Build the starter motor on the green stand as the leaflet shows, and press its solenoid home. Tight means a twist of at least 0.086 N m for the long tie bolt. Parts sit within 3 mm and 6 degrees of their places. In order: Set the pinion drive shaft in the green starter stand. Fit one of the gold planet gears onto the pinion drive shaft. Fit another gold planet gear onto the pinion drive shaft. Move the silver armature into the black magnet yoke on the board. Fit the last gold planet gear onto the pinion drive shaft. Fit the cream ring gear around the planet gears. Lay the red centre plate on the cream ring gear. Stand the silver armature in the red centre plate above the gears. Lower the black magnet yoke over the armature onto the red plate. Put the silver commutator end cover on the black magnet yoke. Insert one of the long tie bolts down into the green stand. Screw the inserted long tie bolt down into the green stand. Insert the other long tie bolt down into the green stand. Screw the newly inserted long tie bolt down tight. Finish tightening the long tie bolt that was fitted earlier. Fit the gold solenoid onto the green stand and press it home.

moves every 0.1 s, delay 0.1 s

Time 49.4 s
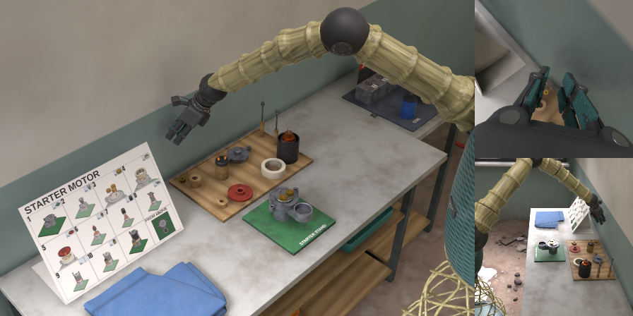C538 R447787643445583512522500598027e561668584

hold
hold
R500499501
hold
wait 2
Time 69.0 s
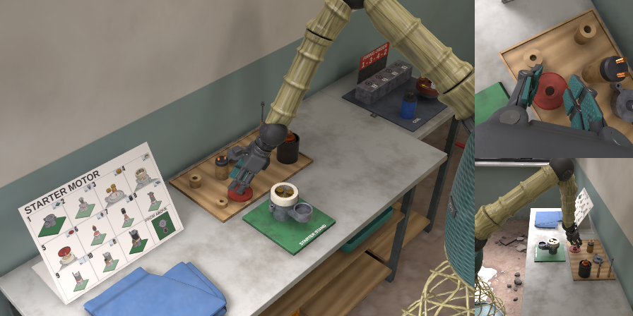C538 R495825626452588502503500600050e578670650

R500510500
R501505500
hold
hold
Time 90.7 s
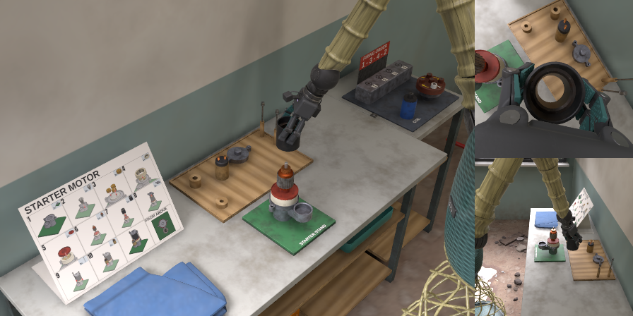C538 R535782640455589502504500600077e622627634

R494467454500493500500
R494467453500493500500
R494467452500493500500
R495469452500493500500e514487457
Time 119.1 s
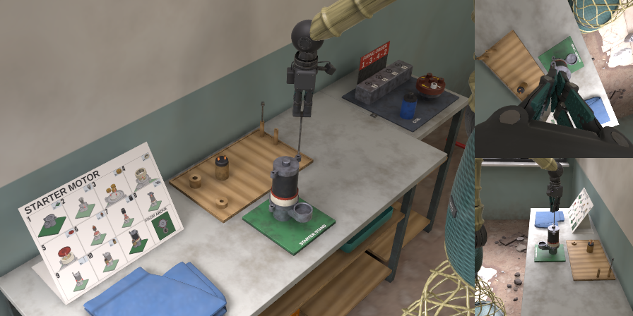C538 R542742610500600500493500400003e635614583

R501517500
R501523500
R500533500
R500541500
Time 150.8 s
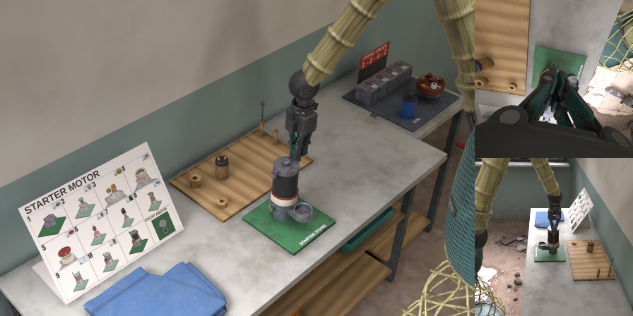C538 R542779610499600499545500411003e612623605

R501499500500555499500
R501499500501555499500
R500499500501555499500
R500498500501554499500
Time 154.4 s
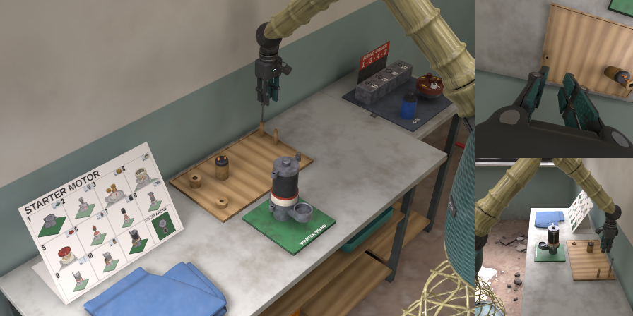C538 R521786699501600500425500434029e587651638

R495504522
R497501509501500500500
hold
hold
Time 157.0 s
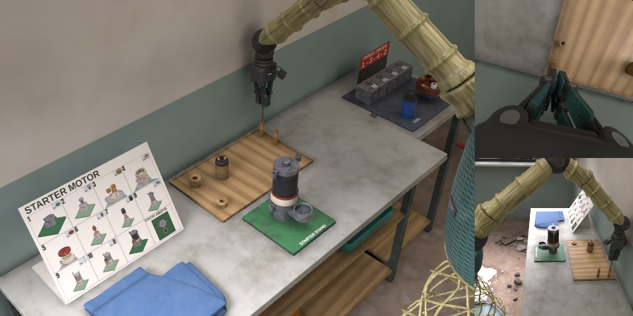C538 R519797708501600500428500430003e583658644

R500464499500498500500
R500453498501495500500
R500449495500490500500
R500451491500485500500
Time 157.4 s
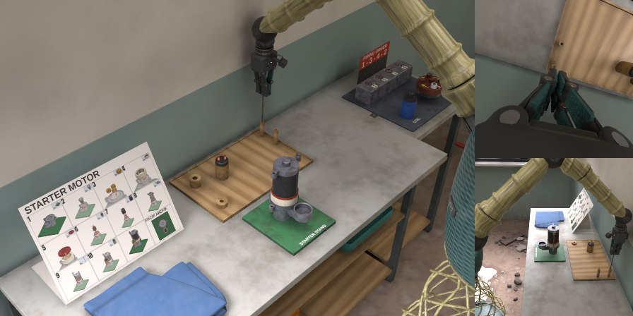C538 R519780707500600500432500426003e591649640

R501460485500483500500
R501470478500482500500
R500477475500482499500
R500480476500482499500
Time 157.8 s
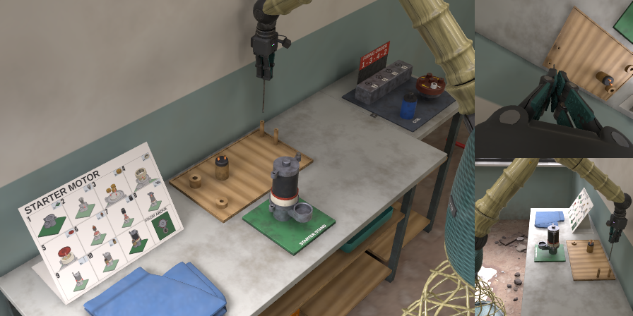C538 R519764700500600500454500411003e599640636

R500481477499482500500
R500482477499482500500
R501482477500482500500
R500481476500482500500
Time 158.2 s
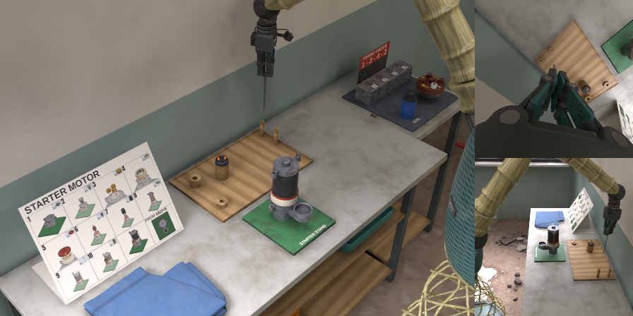C538 R520756690500600500480500402003e607634634

R500481476500482500500
R500481477500482500500
R501481477499482500500
R501481476499482500500
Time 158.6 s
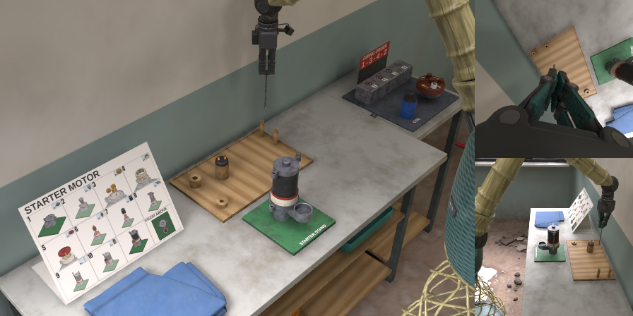C538 R520748679500600501508501400003e614629633

R500481476500482500500
R500482477500482499500
R500482477500482499500
R500482477499482500500
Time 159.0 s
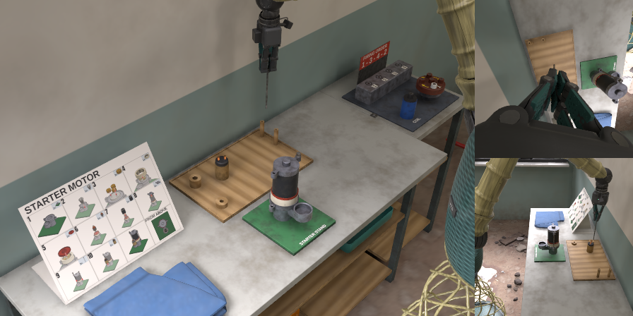C538 R520740669501600501535501406003e621626631

R501481477499482500500
R501481477500482500500
R500481476500482500500
R500482476500482500500
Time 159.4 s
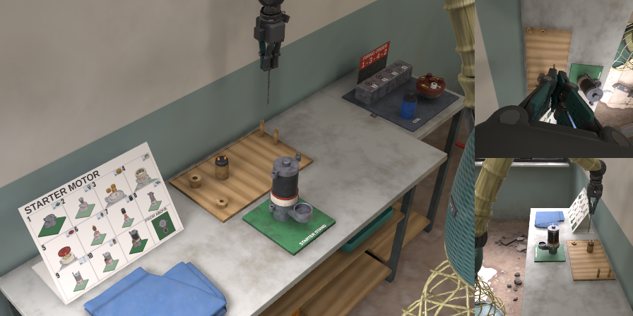C538 R520732659500600501560501420003e627623632

R500482477499482500500
R501482477499482500500
R500482477499482500500
R500481477500482500500
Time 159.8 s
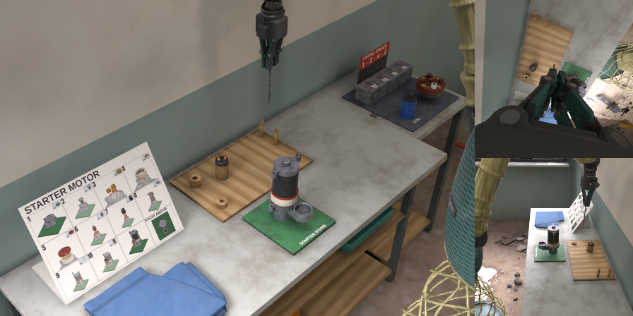C538 R521724649500600500580500439003e633622633

R500481477500482500500
R501482476500481500500
R500482477500481500500
R500482477499482500500
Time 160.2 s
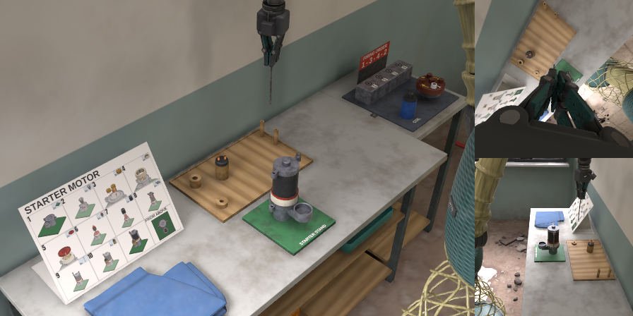C538 R521715639500600501594501465003e636621634

R500482477499482500500
R501482477500482499500
R500481477500482500500
R500481476500482500500
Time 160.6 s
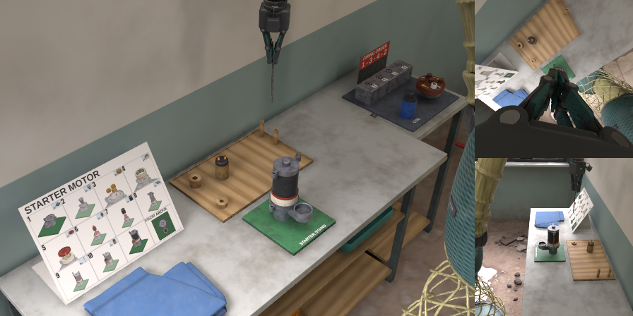C538 R521707629500600501600500492003e639621636

R500481476499482500500
R500482477499482500500
R501482477500482500500
R501482477500482500500
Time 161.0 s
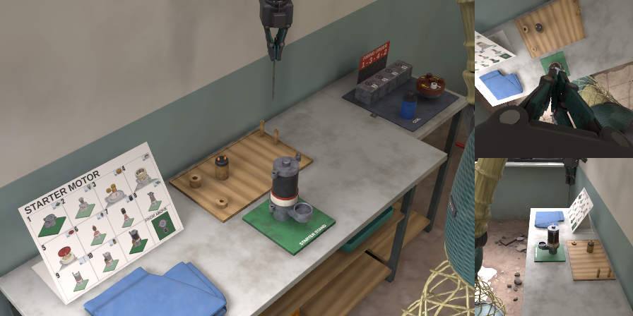C538 R521699619499600500598500520003e639622637

R500481476500482500500
R500482477500482500500
R500483477499482499500
R500484476499482499500
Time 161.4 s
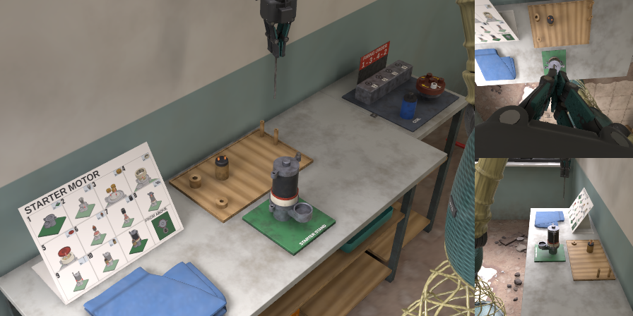C538 R522691608499600501589500546003e638622638

R500486474500482500500
R500491472500482500500
R501501473500482500500
R500512477499482500500
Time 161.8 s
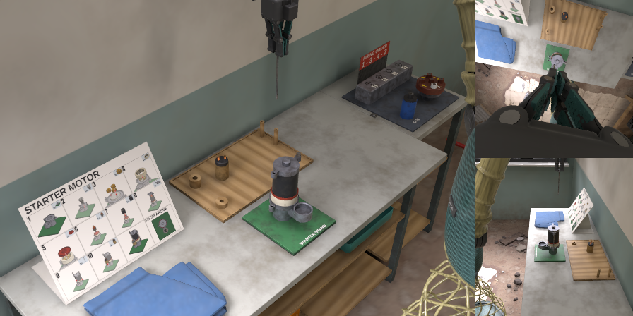C538 R522686597500600501573500569003e635623637

R500521485499482500500
R500526492499482500500
R501528495499482500500e491508513
R500529497500482500500
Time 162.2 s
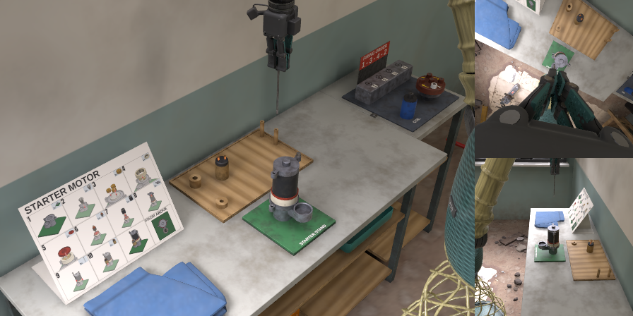C538 R522696591500600500551500586003e631626642

R500529499500482500500
R500529500500482500500
R500530501500482500500
R501533500500482500500
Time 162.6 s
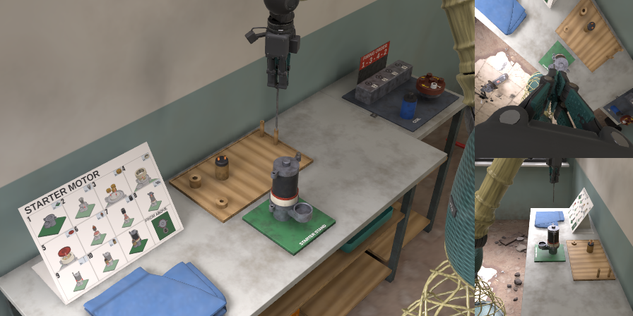C538 R522709591500600500525500597003e626631648

R501539498499482500500
R500541499499484500500
R500527500500490500500
hold
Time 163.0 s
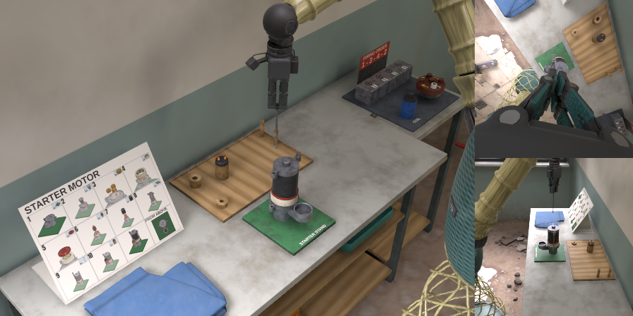C538 R522726591500600500500500600003e620637654

hold
R501498499
R500503500500499500500
R499521500500496500500
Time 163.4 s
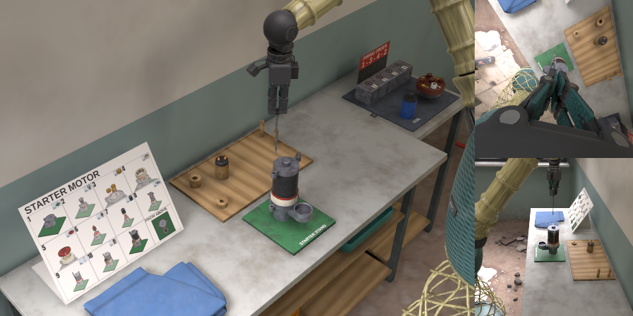C538 R522726591500600500499500600003e620637654

R500538500500494500500
R500537500500495500500
R500526500
R501512499
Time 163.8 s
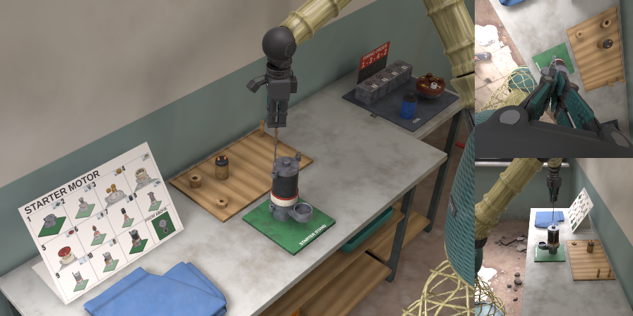C538 R522740591500600500492500600003e614641655

hold
hold
hold
R500505499
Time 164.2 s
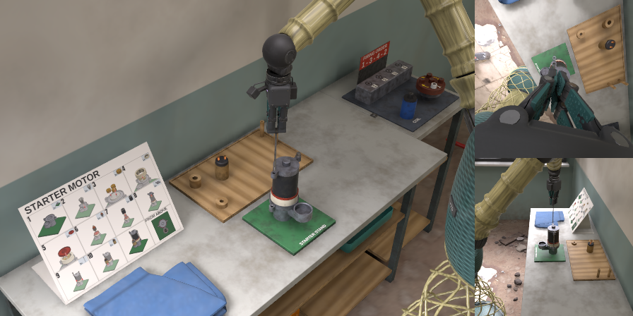C538 R522742591500600500492500600003e614641655

R500512498
R499520499
R499526500
R500535500
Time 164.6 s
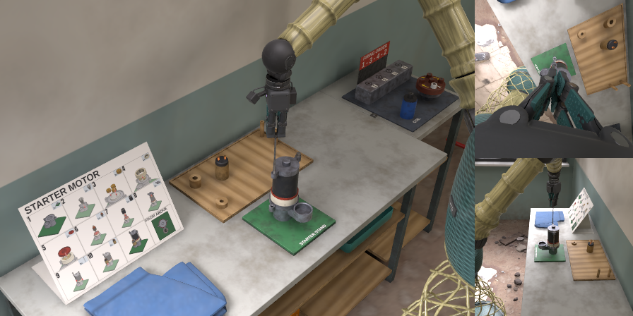C538 R522749590500600500492500600003e611643655

R501543499
R500546499
R500543500
R500534500
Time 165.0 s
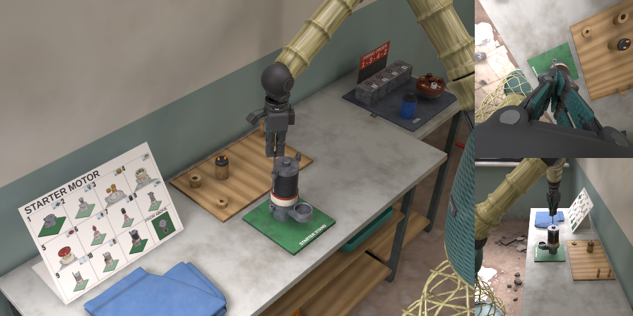C538 R522768590500600500492500600003e602647653

R501523500
R501511500
hold
hold
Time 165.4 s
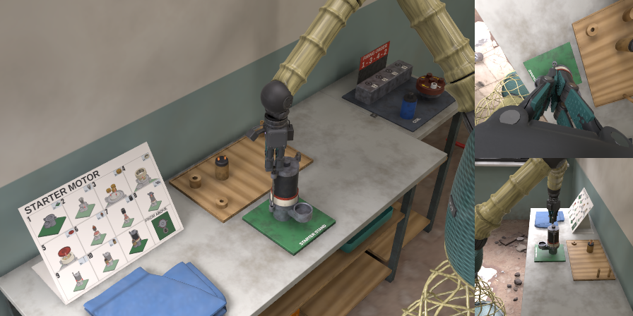C538 R522776590500600500492500600003e599649652

hold
R500500499
hold
R500501500
R500502500
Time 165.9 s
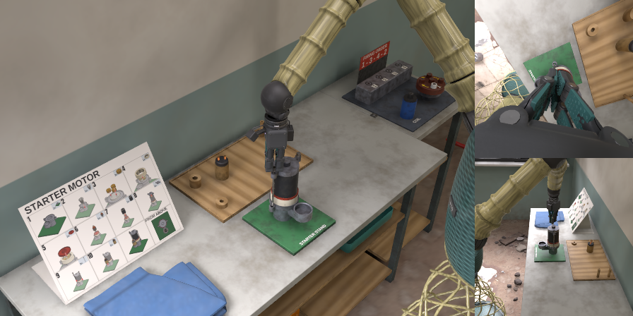C538 R522777590500600500492500600003e599649652

R500504500
R500505499
R501505499
R500500499
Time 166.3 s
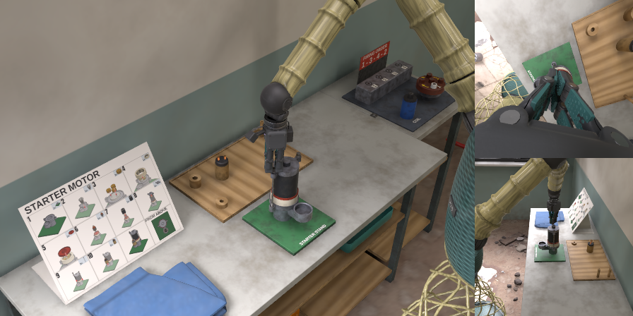C538 R522778591500600500492500600003e598650652

R501500499
hold
hold
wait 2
R501500498500521500500
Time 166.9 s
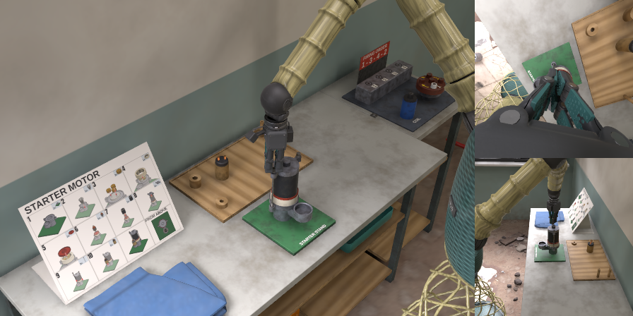C538 R522778591500600500492500600003e598650652

R501500498500543500500
R500500498500550500500
R500499499500550500500
R500499499500551500500
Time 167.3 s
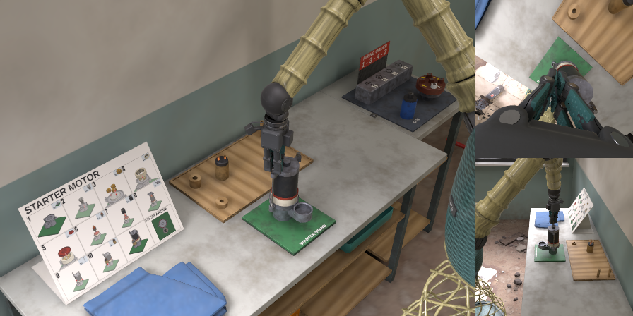C538 R522778591500600499558501582003e599641639

R500499499500551500500
R500499499500551500500
R500499499501550500500
R500499499501550500500
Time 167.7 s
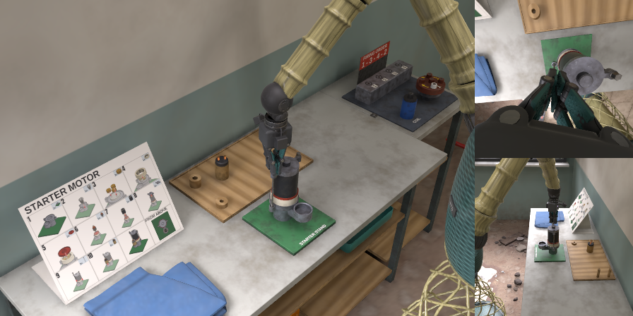C538 R522778591499600499598501518003e600633620

R500499499500550500500
R500499499500550500500
R500499499501550500500
R500499499501550500500
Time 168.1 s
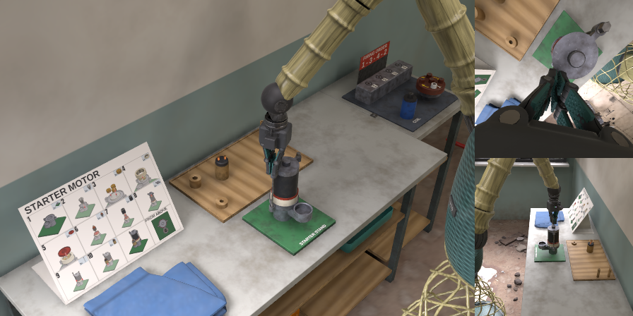C538 R522778591499600500583501444003e600629601

R500498499500548500500
R500498499500535500500e500499465
R500498499500522500500
R500498499500517500500
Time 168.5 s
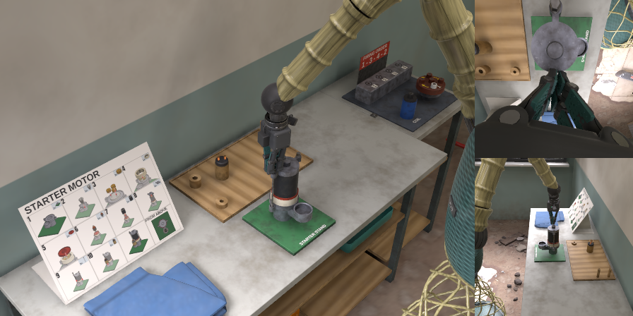C538 R522778591499600500541500409003e600629587

R500498500500517500500
R500498499500516500500
R500498499500516500500
R500498499500516500500
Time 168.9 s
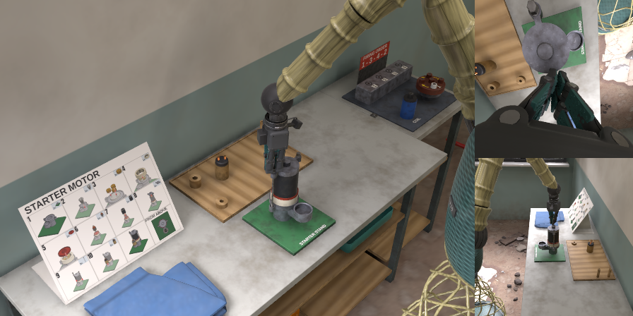C538 R522778591499600500517500401003e600629580

R500498499500516500500
R500498499500516500500
R500498499500517500500
R500498499500517500500
